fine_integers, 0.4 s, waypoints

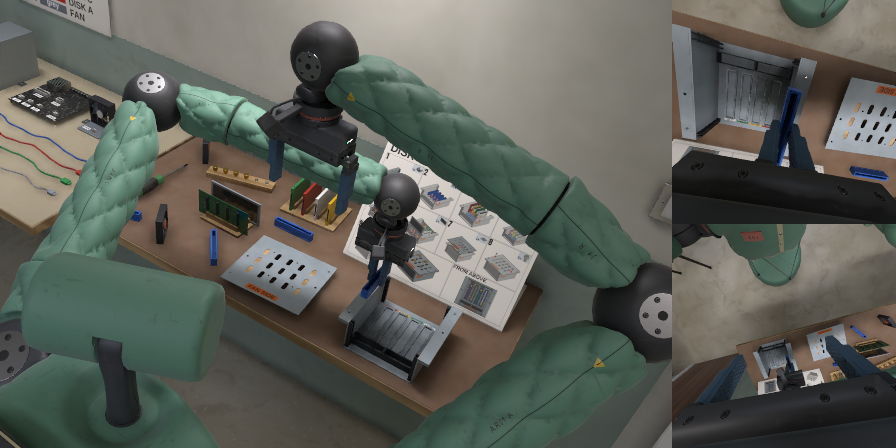R 426 0 484, 0 0 -100, 0 100 0, 110. L 689 -32 138, -1 1 -100, -5 100 1, 14. Base. Camera -243 -410 1034, 70 37 -61, 55 -82 13
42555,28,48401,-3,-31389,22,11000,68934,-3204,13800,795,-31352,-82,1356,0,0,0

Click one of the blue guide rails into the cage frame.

42489,-26,48397,-4,-31388,-3,11000,70121,-5849,11625,814,-31410,-19,23,3,-5,-3
